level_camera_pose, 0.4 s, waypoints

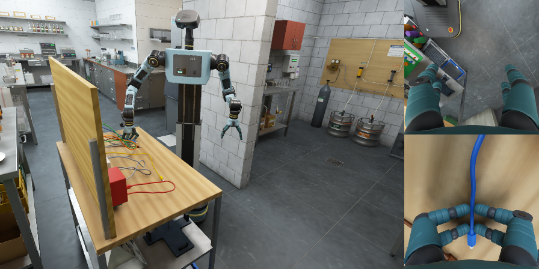R -483 696 1441, -2 100 1, 49 0 87, 3, tips 19 -9 110, 19 10 110, -19 10 110, -19 -10 110. L 235 587 1387, 0 100 0, 100 0 -7, 112, tips 19 66 131, 19 -66 131, -19 -66 131, -19 66 131. Base. Camera 1540, 2 39 92, 100 -5 0
R379674610498600501549500587003t500500500i500500500m500500500r500500500 L559647597500600500600500493112t500500500i500500500m500500500r500500500 B500500500

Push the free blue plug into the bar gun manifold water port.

R379675610498600501549500587000t500515485i500479478m500479480r500521480
